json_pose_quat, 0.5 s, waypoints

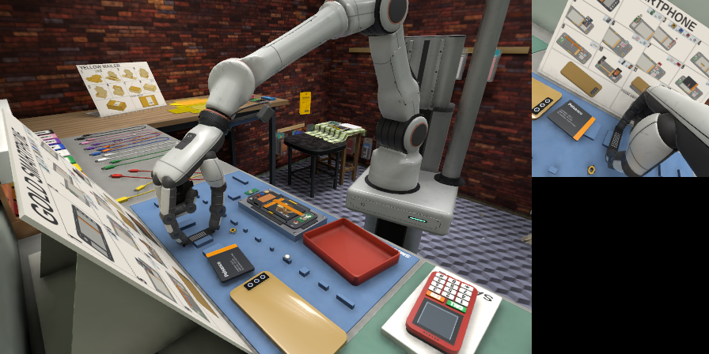R 705 -221 28, 4 12 -99, 96 -28 0, 28, tips 21 32 176, 21 101 178, 9 62 104, -14 57 92, -31 56 80. Base. Camera 1014 154 344, -75 -52 -41, -57 82 -1
{"arm": {"position": [0.705, -0.221, 0.028], "rotation": [0.037, -0.797, -0.601, -0.050], "gripper": 0.028, "thumb": [0.021, 0.032, 0.176], "index": [0.021, 0.101, 0.178], "middle": [0.009, 0.062, 0.104], "ring": [-0.014, 0.057, 0.092], "little": [-0.031, 0.056, 0.080]}, "base": [0.000, 0.000, 0.000]}

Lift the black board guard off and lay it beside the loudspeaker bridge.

{"arm": {"position": [0.705, -0.222, 0.039], "thumb": [0.021, 0.032, 0.177], "middle": [0.009, 0.062, 0.105], "ring": [-0.014, 0.057, 0.094], "little": [-0.030, 0.056, 0.083]}}
